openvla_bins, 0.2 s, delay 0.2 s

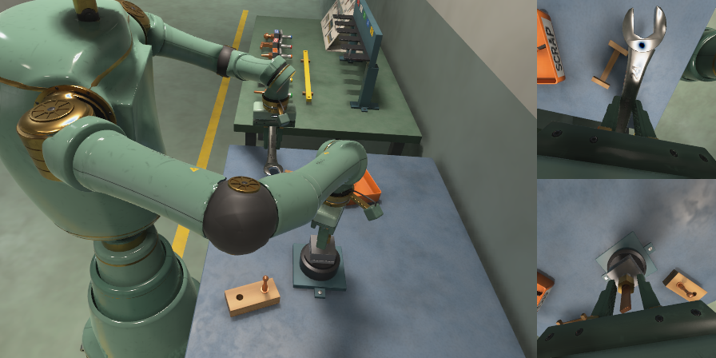R 123 124 819, -4 75 66, -42 59 -69, 36. L 10 -98 1059, -5 75 66, -100 -4 -3, 23. Base. Camera 740, 5 -75 -65

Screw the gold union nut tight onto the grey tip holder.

129 128 128 128 93 97 0 128 128 128 128 128 128 1 128 128 128
